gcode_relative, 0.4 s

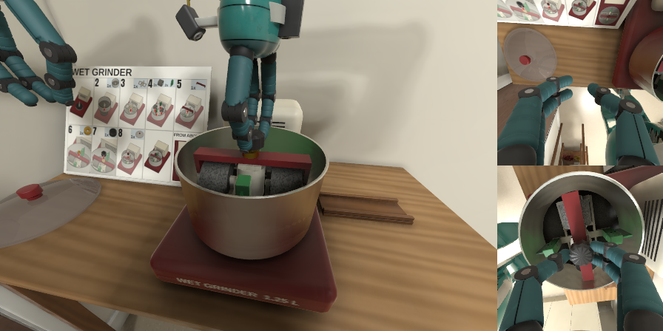R 405 -15 194, 0 1 -100, 94 -35 0, 27, tips 0 -22 144, 12 22 146, -12 23 146. L 438 244 243, 1 0 -100, -21 -98 0, 22, tips 0 20 146, 12 -19 147, -12 -19 146. Base. Head -2 32. Camera 197 -4 275, 85 -4 -53, -4 -100 0

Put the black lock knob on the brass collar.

T1 G91 G1 X1.3 Y1.2 Z-1.1 A-0.3 B0.3 C-45.5 S12.9
T2 G91 G1 X0.0 Y0.0 Z0.0 A0.0 B0.0 C0.0 S21.7
